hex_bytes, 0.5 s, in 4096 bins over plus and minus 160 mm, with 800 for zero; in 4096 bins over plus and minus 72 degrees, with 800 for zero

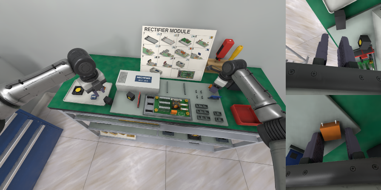R 453 560 420, 0 100 0, 70 0 71, 43. L -213 433 308, 0 100 0, 71 0 71, 21. Camera 585, 0 84 55, 100 0 0

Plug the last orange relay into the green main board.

8037FF8037FA806800F75800800800800800800C5E
